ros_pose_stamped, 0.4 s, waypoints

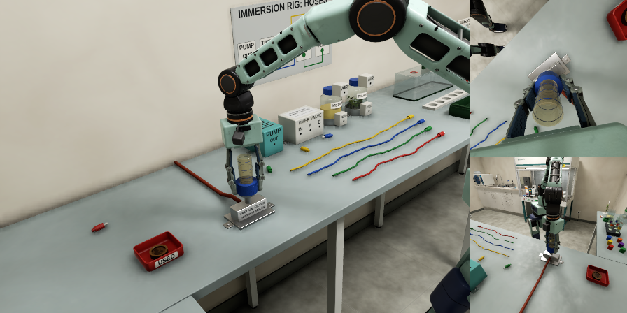R 593 -221 101, 0 0 -100, 97 24 0, 55. Base. Camera 528 673 607, 9 -90 -43, -99 -5 -10
pose: {position: {x: 0.5929, y: -0.2211, z: 0.1011}, orientation: {x: -0.618, y: -0.786, z: 0.000, w: 0.001}}
gripper: {position: 0.0554}
base: {forward: 0.0000, left: 0.0000, turn_left: 0.000}

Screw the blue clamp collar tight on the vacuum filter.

pose: {position: {x: 0.5915, y: -0.2211, z: 0.1000}, orientation: {x: -0.906, y: -0.424, z: -0.001, w: 0.001}}
gripper: {position: 0.0458}
base: {forward: 0.0002, left: 0.0000, turn_left: 0.000}
